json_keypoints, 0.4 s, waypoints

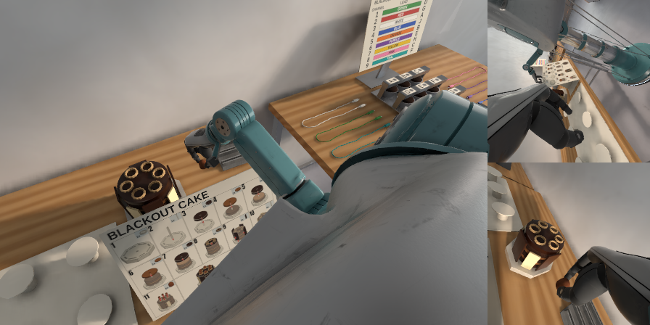R 434 -290 1072, -1 0 -100, 98 17 -1, 7, tips 16 32 124, 15 63 125, 7 44 64. L 289 502 1123, 48 -10 -87, 17 98 -2, 24, tips 15 -20 124, 15 -74 126, 7 -43 74. Base. Head -48 52. Camera 66 -56 1608, 41 -46 -79, -74 -67 0
{"right": {"points": [434.7, -289.6, 1191.7, 420.7, -291.8, 1071.7, 446.9, -287.2, 1071.6], "thumb": [15.6, 32.0, 123.8], "index": [15.2, 62.9, 125.0], "middle": [6.9, 44.4, 63.6]}, "left": {"points": [231.7, 513.8, 1227.3, 292.7, 523.1, 1122.1, 285.2, 480.0, 1123.0], "thumb": [15.3, -19.8, 124.1], "index": [15.2, -74.0, 125.5], "middle": [6.6, -43.2, 73.9]}, "base": [0.0, 0.0, 0.000], "head": [-0.836, 0.908]}

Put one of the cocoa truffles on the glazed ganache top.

{"right": {"points": [523.0, -171.4, 1191.9, 512.7, -171.5, 1072.0, 532.6, -170.0, 1071.9], "thumb": [16.3, 41.1, 121.2], "index": [16.5, 53.1, 122.1], "middle": [6.8, 44.3, 64.2]}, "left": {"points": [231.7, 513.8, 1227.1, 292.8, 523.1, 1121.9, 285.2, 479.9, 1122.8], "thumb": [15.6, -19.6, 124.0], "middle": [6.6, -43.3, 73.6]}, "base": [0.0, -0.2, 0.000]}
